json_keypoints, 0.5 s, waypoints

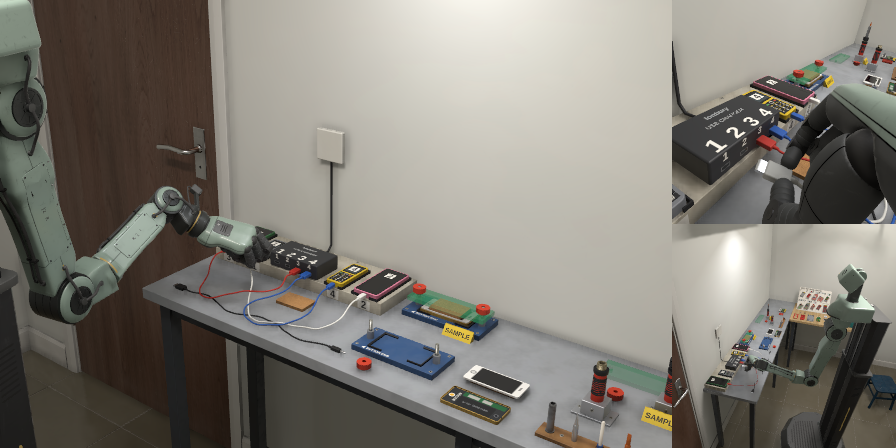R 617 -180 878, 49 -16 -86, 1 -98 19, 4, tips 23 39 128, 24 70 131, 8 54 75, -13 51 67. Base. Camera -976 -1083 1728, 85 37 -38, 40 -92 0
{"arm": {"points": [558.6, -160.9, 980.8, 616.9, -168.4, 875.5, 617.2, -191.9, 880.0], "thumb": [22.5, 39.4, 128.0], "index": [24.2, 70.4, 130.6], "middle": [7.9, 54.4, 75.2], "ring": [-13.3, 51.4, 67.4]}, "base": [0.0, 0.0, 0.000]}

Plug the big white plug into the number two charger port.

{"arm": {"points": [609.0, -202.7, 973.5, 635.4, -207.0, 856.1, 629.0, -225.9, 857.1], "thumb": [23.6, 49.9, 123.9], "index": [26.6, 58.4, 124.7], "middle": [7.9, 54.4, 75.1], "ring": [-13.3, 50.8, 67.7]}}
